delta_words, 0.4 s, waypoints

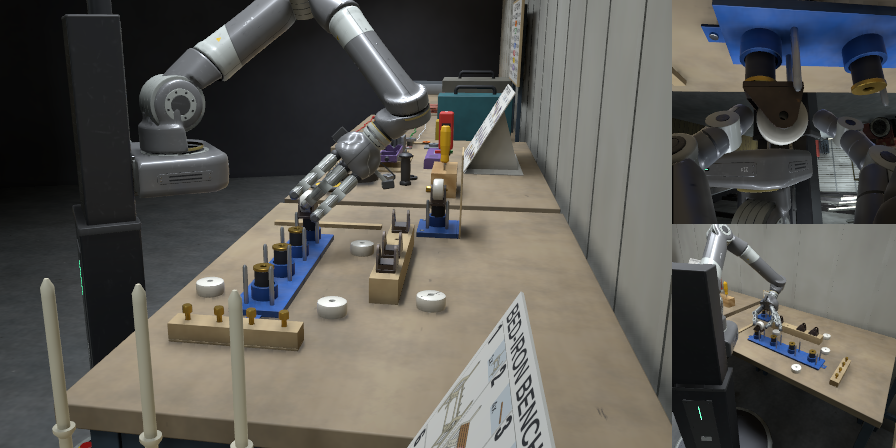R -51 335 1452, -71 70 4, -12 -7 -99, 57, tips 0 -42 175, 30 114 165, 0 39 178, -30 118 163. Base. Camera 443, 0 26 97, 100 1 0

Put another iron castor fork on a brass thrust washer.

R right 6 up 44 near 1 tipaway 1 ccw 1 tipright 1 close 6t500504500i500510492m500496500r500507494 B500500500
